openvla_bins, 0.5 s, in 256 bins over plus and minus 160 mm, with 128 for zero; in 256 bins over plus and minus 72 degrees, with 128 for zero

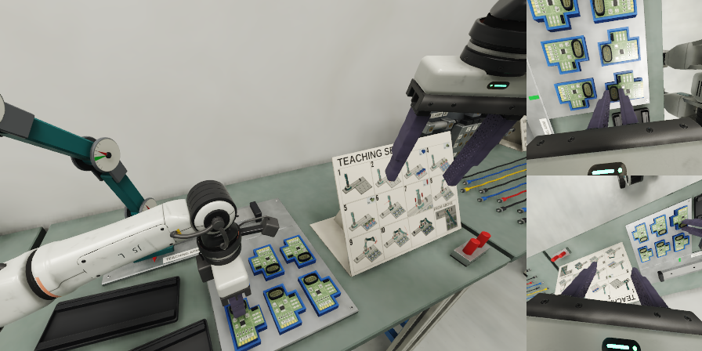R 251 -3 359, 3 71 71, -99 -8 12, 78. L -54 262 464, 8 84 53, 37 47 -80, 20. Base. Head -15 34. Camera 526, 0 -83 -55

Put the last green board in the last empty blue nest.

128 128 128 128 128 128 154 127 133 132 128 128 128 0 128 128 128 128 128
